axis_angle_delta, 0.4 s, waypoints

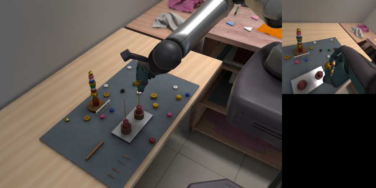R 467 58 944, 19 18 -97, 69 -72 0, 13, tips 17 27 107, 17 65 108, 6 45 63, -10 43 56, -22 42 51. Base. Camera 60 566 1512, 45 -58 -68, -79 -61 -1

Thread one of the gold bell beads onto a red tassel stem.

position: 0.0 0.0 -4.7; rotation: 0.68 -0.73 0.00 3.3; gripper: 0.0; thumb: 0.0 0.5 -0.2; index: 0.1 -0.8 -0.3; middle: 0.0 0.0 0.0; ring: 0.0 0.0 0.0; little: 0.0 0.0 0.0
base: 0.0 0.0 0.0
